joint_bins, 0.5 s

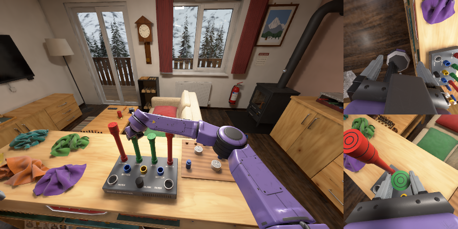R joints 95 13 91 76 51 75 19, 644 60 275, 53 28 -80, 47 -88 0, 46. L joints 167 94 41 110 -13 -160 137, 381 464 330, 0 0 -100, 72 -69 0, 94. Torso joints 775. Base. Camera 137 -23 712, 81 -22 -54, -26 -97 0

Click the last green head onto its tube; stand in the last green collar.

126 127 128 124 130 127 126 97 129 126 125 127 124 133 123 255 128 128 128 128
